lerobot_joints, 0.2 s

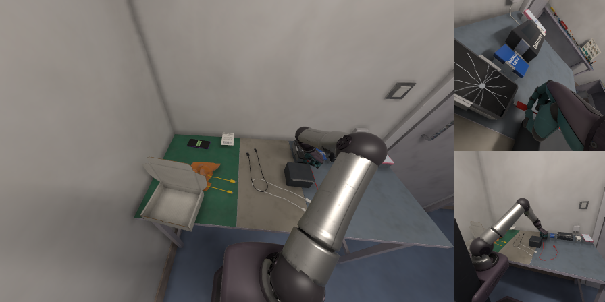R joints 31 57 26 72 118 -69 -73, 595 -255 39, -11 6 -99, -5 -100 -6, 0, tips 17 37 106, 20 52 108, 6 43 71, -10 40 64, -22 39 58. Torso joints 663. Base. Camera 22 160 728, 68 7 -73, 10 -100 0
{"j1.pos": 30.5, "j2.pos": 57.5, "j3.pos": 25.8, "j4.pos": 71.6, "j5.pos": 117.6, "j6.pos": -68.7, "j7.pos": -72.9, "grip.pos": 0, "thumb_x.pos": 17.3, "thumb_y.pos": 37.4, "thumb_z.pos": 106.5, "index_x.pos": 19.8, "index_y.pos": 51.5, "index_z.pos": 108.1, "middle_x.pos": 6.3, "middle_y.pos": 43.4, "middle_z.pos": 71.4, "ring_x.pos": -9.9, "ring_y.pos": 40.1, "ring_z.pos": 63.6, "little_x.pos": -21.6, "little_y.pos": 39.2, "little_z.pos": 57.6, "t1.pos": 662.7, "forward.pos": 0.0, "left.pos": 0.0, "turn_left.pos": 0.0}

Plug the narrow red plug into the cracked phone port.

{"j1.pos": 30.9, "j2.pos": 57.5, "j3.pos": 26.3, "j4.pos": 71.1, "j5.pos": 118.1, "j6.pos": -68.9, "j7.pos": -73.9, "grip.pos": 0, "thumb_x.pos": 17.6, "thumb_y.pos": 40.8, "thumb_z.pos": 104.7, "index_x.pos": 20.2, "index_y.pos": 47.7, "index_z.pos": 105.9, "middle_x.pos": 6.3, "middle_y.pos": 43.4, "middle_z.pos": 71.3, "ring_x.pos": -9.9, "ring_y.pos": 40.1, "ring_z.pos": 63.8, "little_x.pos": -21.4, "little_y.pos": 39.2, "little_z.pos": 57.6, "t1.pos": 662.8, "forward.pos": -0.1, "left.pos": 0.1, "turn_left.pos": 0.0}
